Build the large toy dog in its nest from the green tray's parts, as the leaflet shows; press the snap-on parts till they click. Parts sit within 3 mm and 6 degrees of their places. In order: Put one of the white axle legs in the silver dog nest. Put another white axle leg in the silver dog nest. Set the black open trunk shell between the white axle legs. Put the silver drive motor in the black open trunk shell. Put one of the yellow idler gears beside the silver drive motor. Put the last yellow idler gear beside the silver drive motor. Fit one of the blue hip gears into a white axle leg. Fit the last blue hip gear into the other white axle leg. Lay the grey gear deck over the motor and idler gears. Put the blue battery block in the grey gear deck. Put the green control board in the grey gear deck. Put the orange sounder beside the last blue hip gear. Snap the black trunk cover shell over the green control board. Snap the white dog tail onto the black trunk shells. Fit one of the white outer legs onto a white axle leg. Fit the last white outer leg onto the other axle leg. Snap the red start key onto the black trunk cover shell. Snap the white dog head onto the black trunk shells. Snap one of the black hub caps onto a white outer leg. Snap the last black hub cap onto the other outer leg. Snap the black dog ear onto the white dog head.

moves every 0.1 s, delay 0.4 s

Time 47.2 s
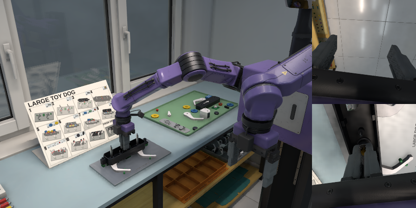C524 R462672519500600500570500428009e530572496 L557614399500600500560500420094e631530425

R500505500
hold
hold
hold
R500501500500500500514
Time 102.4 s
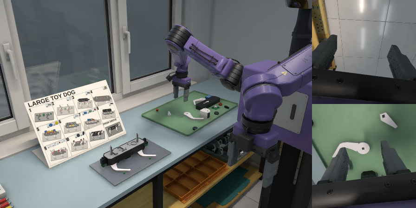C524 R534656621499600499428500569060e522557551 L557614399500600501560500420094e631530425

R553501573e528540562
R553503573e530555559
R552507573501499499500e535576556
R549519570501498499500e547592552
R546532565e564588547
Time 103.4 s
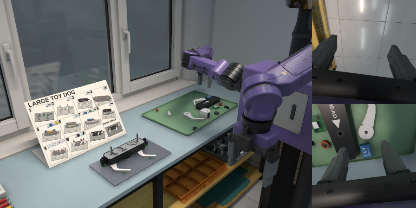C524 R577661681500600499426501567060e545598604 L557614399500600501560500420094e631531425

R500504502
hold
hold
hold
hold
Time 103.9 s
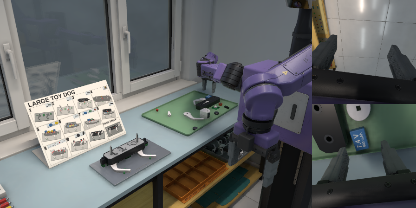C524 R585673691500600500426500567060e563608610 L557614399500600500560500420094e631530425

R500501497500500500460
R501503495500500500460
R502507492500500500460
R502510492500500500478
R501514493
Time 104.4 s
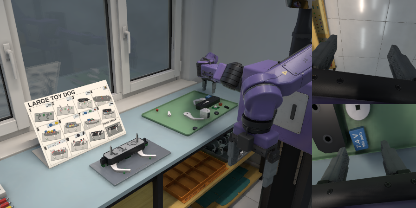C524 R585673691500600500426500567060e563608610 L557614399500600500560500420094e631530425

R500514497
R500512499
R500508500
R500505500
R500505500
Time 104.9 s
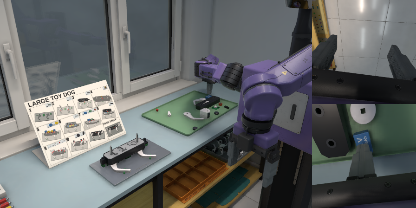C524 R586676688500600500426500567000e560609609 L557614399500600500560500420094e631530425

hold
R499502501
R498501502
hold
R497501502
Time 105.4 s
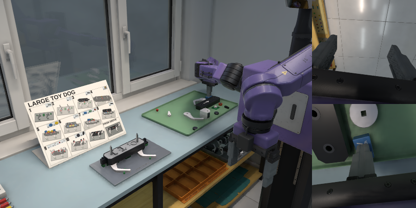C524 R586680688500600500425500567000e560610609 L557614399500600500560500420094e631530425

R497501502
R497501503
R497501503
R497501503
R497501503
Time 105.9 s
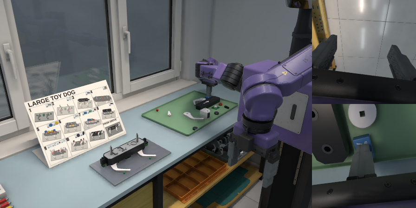C524 R585680688500600500426500567000e561610609 L557614399500600500560500420094e631530425

R497501503
hold
R498496502
R499492501
R501490502500498500500
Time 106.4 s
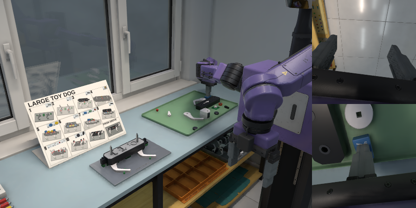C524 R584680689500600500426500567000e562610610 L557614399500600500560500420094e631530425

R503490502500496500540
R505488503500494500540
R505486503500494500540
R504487502500496500540
R502490501500498500540
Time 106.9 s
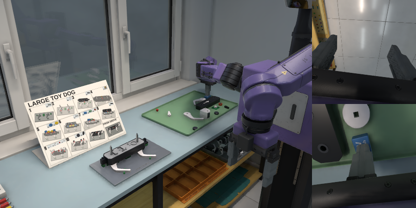C524 R584679690500600500425500566000e562610610 L557614399500600500560500420094e631530425

R501494500500499500530
hold
hold
hold
hold
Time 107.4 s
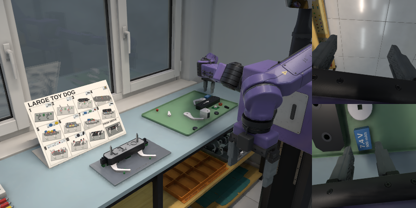C524 R585674691500600500421500561040e564608611 L557614399500600500560500420094e631530425

hold
R498503498500501500479
R497508497
R496517496
R496523495
R497522497
R499516498
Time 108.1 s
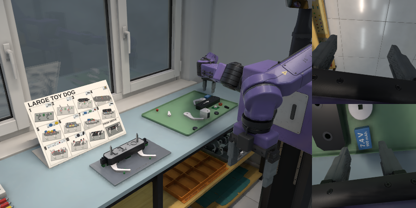C524 R585673691500600500421500561040e563608611 L557614399500600500560500420094e631530425

R500509499
hold
hold
R500500500500500500461
hold
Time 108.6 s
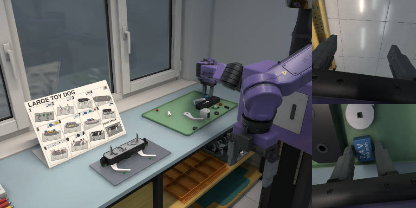C524 R584681689500600500421500562039e562610610 L557614399500600500560500420094e631530425

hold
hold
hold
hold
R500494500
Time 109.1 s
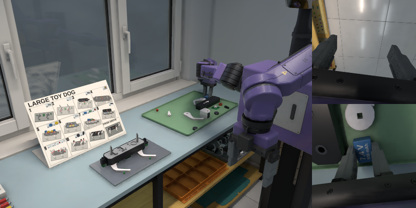C524 R584682689500600500421500562029e563610610 L557614399500600500560500420094e631530425

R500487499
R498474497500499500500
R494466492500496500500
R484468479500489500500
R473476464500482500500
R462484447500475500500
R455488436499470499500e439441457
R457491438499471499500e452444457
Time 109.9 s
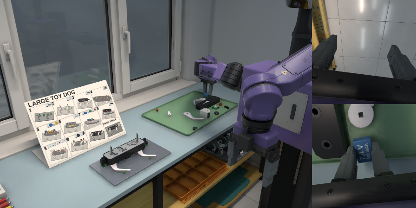C524 R583675689500600500420500561030e559607609 L557614399500600500560500420094e631530425

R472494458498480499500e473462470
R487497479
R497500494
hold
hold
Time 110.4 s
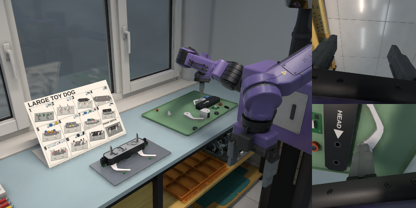C524 R568667669499600502405499530000e534588595 L557614399500600500560500420094e631530425

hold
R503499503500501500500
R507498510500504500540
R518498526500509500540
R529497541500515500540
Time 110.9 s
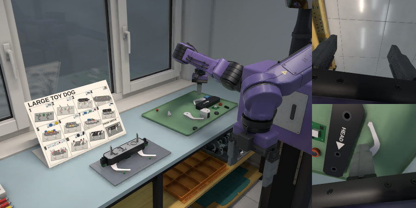C524 R565667664500600500403500522000e532583592 L557614399500600500560500420094e631531425

R539501553500519500524
R542506556500521500500
R536514546500517500500e559546531
R526519532501512500500
R514517518502507501500
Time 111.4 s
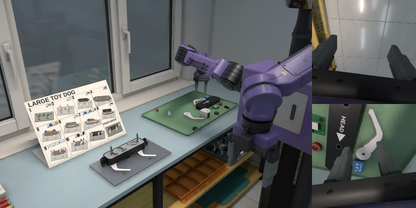C524 R570666671500600500405500531045e536589597 L557614399500600501560500420094e631531425

R506512509
hold
R501503501
hold
R500500500500500500500
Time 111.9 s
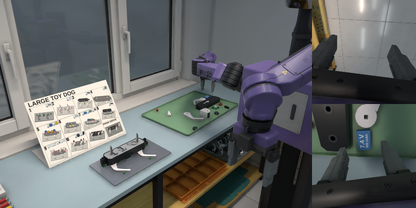C524 R583671688501600499414501551060e557606609 L557614399500600500560500420094e631531425

hold
hold
hold
R499503498500502500479
R498508497500505500500
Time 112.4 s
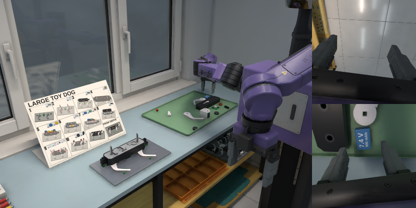C524 R583673689500600500415500552060e559607609 L557614399500600500560500420094e631531425

R497517496500507500500
R498523496500507500500
R499522497
R500517498
R500509499500501500500
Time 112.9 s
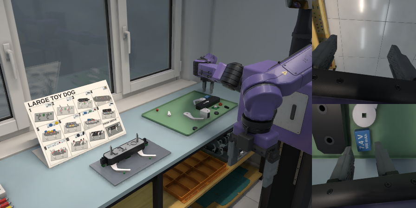C524 R583674688500600500416500555039e558607609 L557614399500600500560500420094e631531425

hold
hold
R500500500500500500461
hold
R500500500
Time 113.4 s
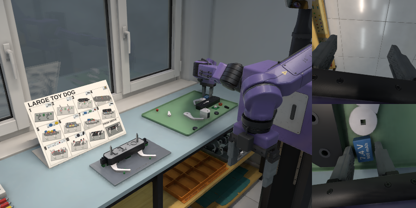C524 R583682687500600500419500559039e558609609 L557614399500600500560500420094e631531425

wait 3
R500494500
R500487500
R499475498500499500500
R496466495500498500500
R489468484500492500500
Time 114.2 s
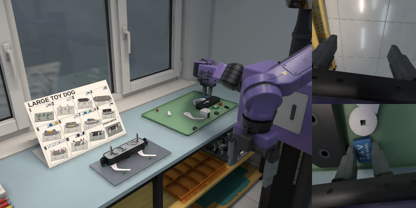C524 R583682687500600500420500559029e558609609 L557614399500600500560500420094e631531425

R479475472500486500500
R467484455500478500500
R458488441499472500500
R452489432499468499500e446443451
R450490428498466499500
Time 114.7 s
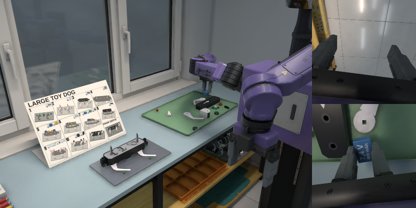C524 R581671685500600501417499555029e553604607 L557614399500600500560500420094e631531425

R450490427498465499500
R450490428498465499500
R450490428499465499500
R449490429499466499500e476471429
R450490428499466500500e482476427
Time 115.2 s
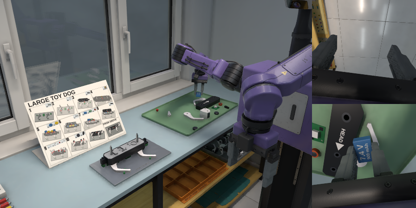C524 R562666660499600501401499517029e530584591 L557614399500600500560500420094e631531425

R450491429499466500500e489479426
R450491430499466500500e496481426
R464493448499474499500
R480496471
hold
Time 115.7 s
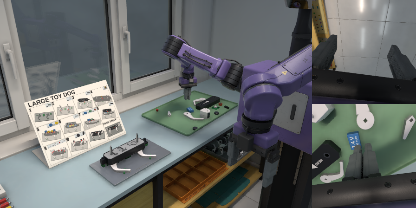C524 R541661630500600501406500467000e518569562 L557614399500600500560500420094e631531425

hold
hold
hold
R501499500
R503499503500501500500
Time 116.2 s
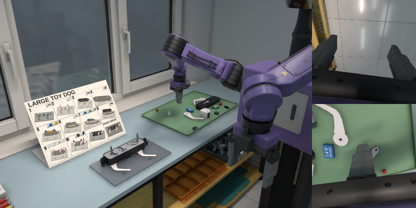C524 R529659614500600501418501443000e517564541 L557614399500600500560500420094e631531425

R507500510500503500540
R517502526500508500540
R529506541500513500540
R538515554500516500524e502518561
R541524558500518500500e506526568
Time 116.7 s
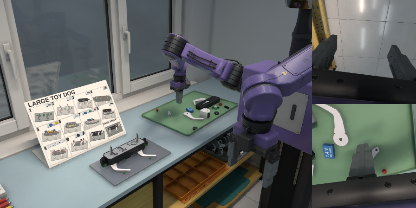C524 R530659615500600500418500443000e517564542 L557614399500600500560500420094e631531425

R535530549501515500500e508527559
R525530534501511501500e508523544
R514523518e506515526
R506514508
hold
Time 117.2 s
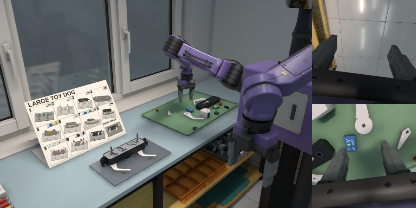C524 R543665633500600499408500461060e518569561 L557614399500600500560500420094e631531425

hold
hold
hold
R501504498500500500479
R501509496
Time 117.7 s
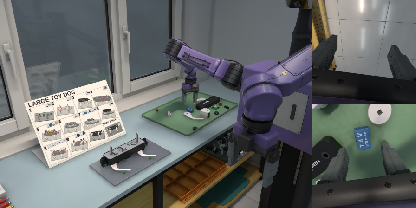C524 R548672640500600500406500467060e520575573 L557614399500600500560500420094e631531425

R502518495
R502524495
R502524496
R501518498
hold
hold
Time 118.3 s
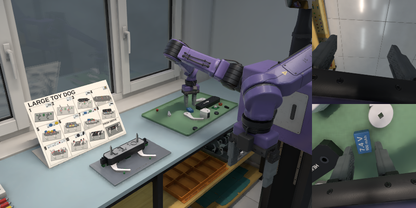C524 R548676639500600500406500467039e520576573 L557614399500600500560500420094e631530425

R500501500
R500500500500500500461
hold
R500500500
hold
hold
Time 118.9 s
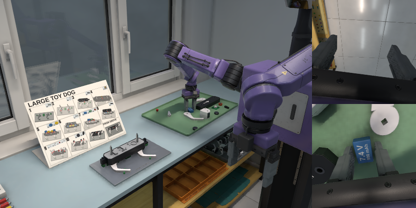C524 R548682638500600500406500467039e521578576 L557614399500600500560500420094e631530425

hold
R500495500
R500490500
R500486500
R500486500
R500490500
hold
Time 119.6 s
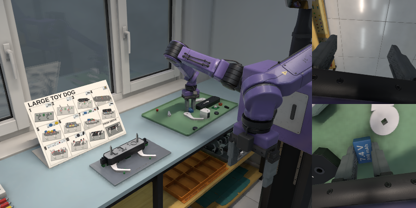C524 R548682638500600500406500467029e521578576 L557614399500600500560500420094e631531425

hold
R501499500
hold
hold
R499494499
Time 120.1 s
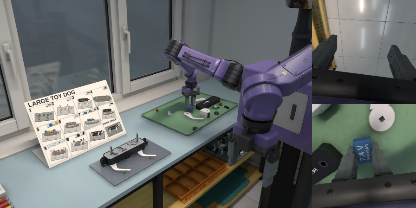C524 R548677638500600500406500467029e520576574 L557614399500600500560500420094e631531425

R497487497500499500500
R491478488500495499500
R483473476500489499500e491484465
R471475459500482500500e489481450
R461481446500476500500e491480439
R453485436499471500500e495479431
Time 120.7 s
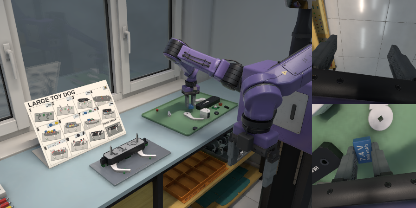C524 R548675638500600500406500466029e520575573 L557614399500600500560500420094e631531425

R450487432499468500500e501480426
R449486430499468500500e507482425
R450486429499468500500e514484427
R450486429499468499500e520486430
R449487429499467500500e525489436
